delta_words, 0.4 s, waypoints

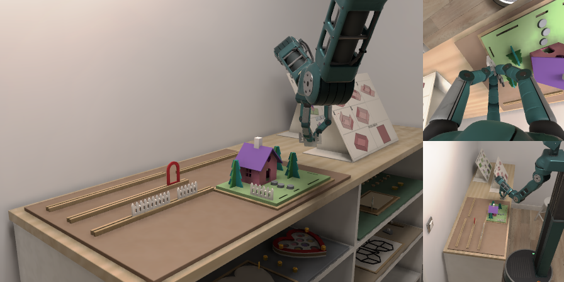R 279 258 1146, 1 100 4, -99 0 11, 0, tips 0 -6 152, 10 6 152, -6 3 151. Base. Camera 1193, 0 23 97, 100 1 0

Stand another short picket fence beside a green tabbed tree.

R right 11 down 49 away 6 tipnear 5 cw 6 tipleft 1 open 7t500517490i480488487m518489487 B500500500
